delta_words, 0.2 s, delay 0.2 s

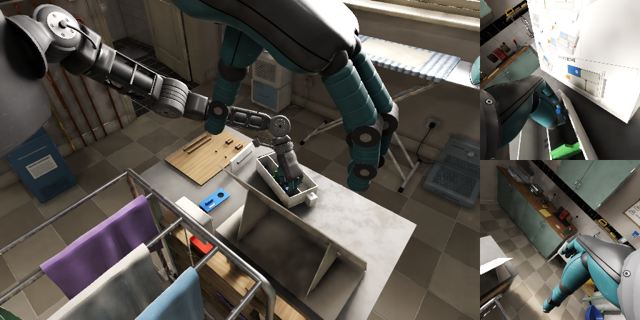R 30 143 181, 0 100 0, 93 0 -37, 96, tips 15 -12 123, 21 106 124, 4 106 125, -13 107 122. L 138 763 665, -1 100 -5, -45 4 89, 2, tips 16 -35 124, 16 -59 125, 7 -45 62, -10 -43 55. Base. Camera 806, -2 68 73, 100 3 0

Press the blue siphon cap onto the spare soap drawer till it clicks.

R right 0 L down 2 open 7t500506500i499494500m500500500r500500500 B500500500
